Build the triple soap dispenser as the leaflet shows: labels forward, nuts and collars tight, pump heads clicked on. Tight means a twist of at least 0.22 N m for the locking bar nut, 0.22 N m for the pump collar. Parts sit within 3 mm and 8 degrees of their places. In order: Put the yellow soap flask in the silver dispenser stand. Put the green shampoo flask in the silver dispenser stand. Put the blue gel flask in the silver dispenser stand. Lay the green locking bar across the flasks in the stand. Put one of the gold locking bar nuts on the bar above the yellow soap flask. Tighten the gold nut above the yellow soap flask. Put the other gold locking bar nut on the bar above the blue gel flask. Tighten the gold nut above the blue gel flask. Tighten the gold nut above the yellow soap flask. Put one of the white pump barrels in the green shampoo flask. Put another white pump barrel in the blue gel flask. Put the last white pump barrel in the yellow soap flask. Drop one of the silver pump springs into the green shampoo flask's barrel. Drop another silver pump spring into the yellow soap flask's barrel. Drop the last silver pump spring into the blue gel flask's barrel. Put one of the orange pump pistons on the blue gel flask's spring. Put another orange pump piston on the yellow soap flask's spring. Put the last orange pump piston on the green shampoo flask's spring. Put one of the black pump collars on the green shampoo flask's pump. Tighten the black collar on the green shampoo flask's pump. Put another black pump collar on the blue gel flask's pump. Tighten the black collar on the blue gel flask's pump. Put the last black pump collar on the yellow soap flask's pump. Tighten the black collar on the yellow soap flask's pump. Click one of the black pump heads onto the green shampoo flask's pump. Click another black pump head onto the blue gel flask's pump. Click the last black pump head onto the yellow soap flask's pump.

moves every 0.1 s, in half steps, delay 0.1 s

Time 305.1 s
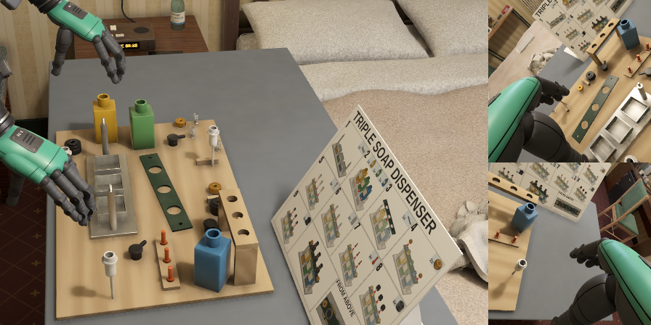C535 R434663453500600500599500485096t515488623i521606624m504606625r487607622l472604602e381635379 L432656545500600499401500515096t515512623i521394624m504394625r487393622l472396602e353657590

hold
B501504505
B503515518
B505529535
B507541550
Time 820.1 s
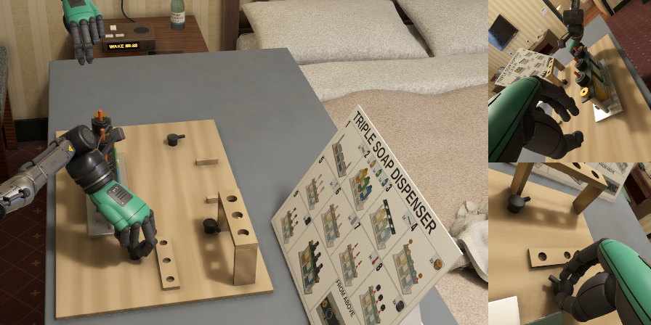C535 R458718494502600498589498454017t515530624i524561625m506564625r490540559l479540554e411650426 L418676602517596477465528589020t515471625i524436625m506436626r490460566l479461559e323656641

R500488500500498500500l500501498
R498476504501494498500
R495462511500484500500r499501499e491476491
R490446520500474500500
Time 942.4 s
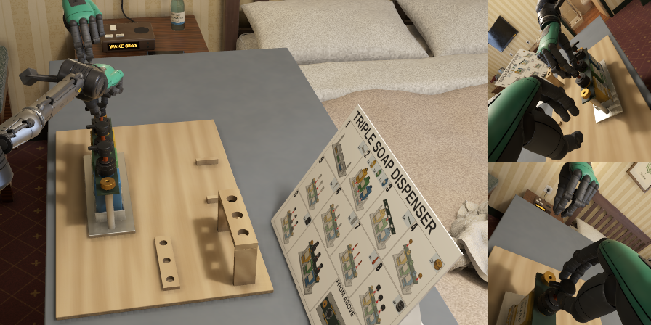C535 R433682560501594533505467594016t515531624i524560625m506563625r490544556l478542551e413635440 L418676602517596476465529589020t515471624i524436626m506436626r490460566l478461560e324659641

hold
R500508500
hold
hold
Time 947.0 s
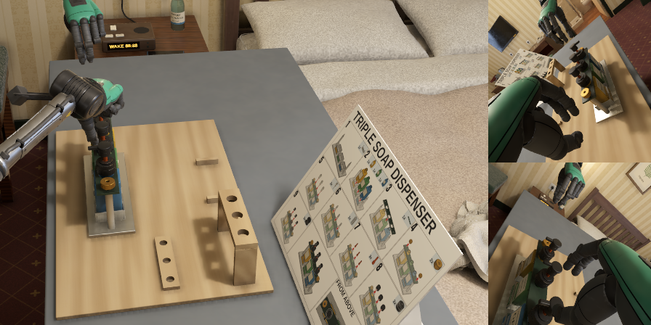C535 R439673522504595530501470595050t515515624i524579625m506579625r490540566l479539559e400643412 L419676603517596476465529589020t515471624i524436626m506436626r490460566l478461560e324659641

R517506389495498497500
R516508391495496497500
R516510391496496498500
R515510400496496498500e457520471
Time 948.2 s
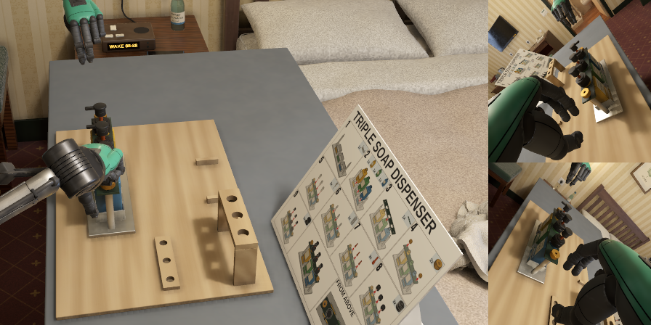C535 R445677478507596527495473596050t515515624i524579625m506579625r490540566l479539559e381655395 L418676603517596476465529589020t515471624i524436626m506436626r490460566l478461560e324659641

hold
hold
hold
hold
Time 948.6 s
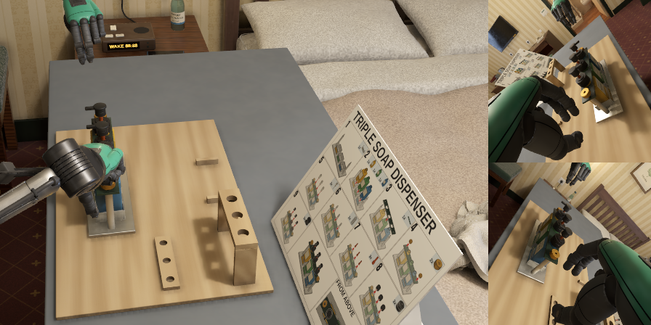C535 R446677478507596527496473596050t515515624i524579625m506579625r490540566l479539559e381655395 L419676603517596476465529589020t515471624i524436626m506436626r490460566l478461560e324659641

hold
hold
hold
hold
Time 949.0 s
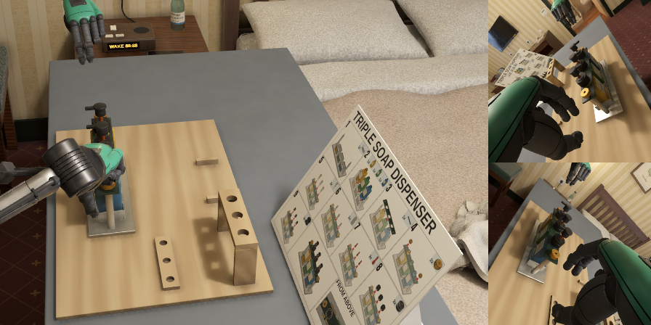C535 R446677478507596527496473596050t515515624i524579625m506579625r490540566l479539559e381655395 L418676603517596476465529589020t515471624i524436626m506436626r490460566l478461560e324659641

done
